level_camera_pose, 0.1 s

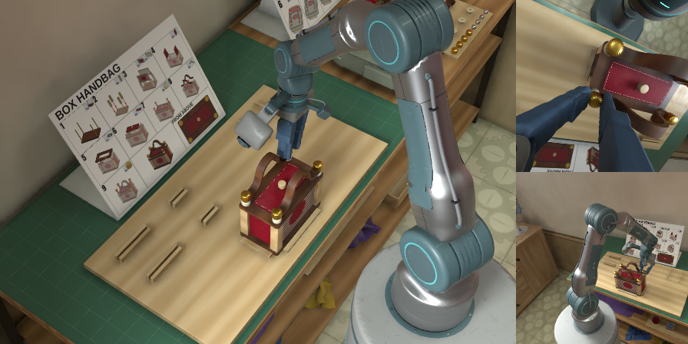R 60 1241 1111, -7 99 -14, -53 -15 -84, 20. Camera 1404, 0 76 65, 100 0 0
R515810528493599486447485416020

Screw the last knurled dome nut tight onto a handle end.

R514810529486599493413484452000
